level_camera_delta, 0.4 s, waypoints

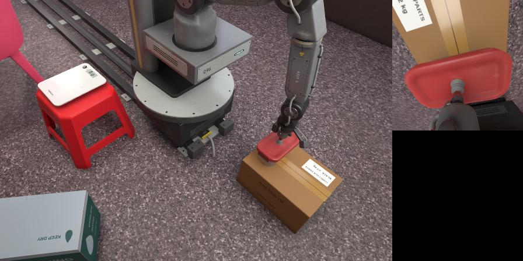R 334 797 610, 0 100 0, -76 0 -65, 0. Camera 1011, 3 77 64, 100 -3 0

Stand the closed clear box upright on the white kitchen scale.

R499489501501500501500
